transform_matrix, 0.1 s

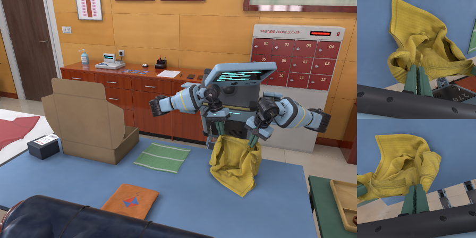R 439 18 963, 0 29 -96, -31 -91 -27, 3. L 496 168 957, -20 -21 -96, -41 -87 28, 4. Base. Camera 1572 163 1536, -87 -28 -41, -32 95 1
right matrix: 0.950 -0.311 0.004 0.439 -0.299 -0.910 0.286 0.018 -0.085 -0.273 -0.958 0.963; gripper: 0.003
left matrix: 0.888 -0.411 -0.204 0.496 -0.450 -0.868 -0.209 0.168 -0.091 0.278 -0.956 0.957; gripper: 0.004
base: 0.000 0.000 0.000

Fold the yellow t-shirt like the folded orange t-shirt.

right matrix: 0.944 -0.327 -0.053 0.425 -0.296 -0.905 0.306 0.025 -0.148 -0.273 -0.951 0.944; gripper: 0.006
left matrix: 0.882 -0.400 -0.249 0.482 -0.448 -0.874 -0.186 0.174 -0.143 0.275 -0.951 0.939; gripper: 0.000
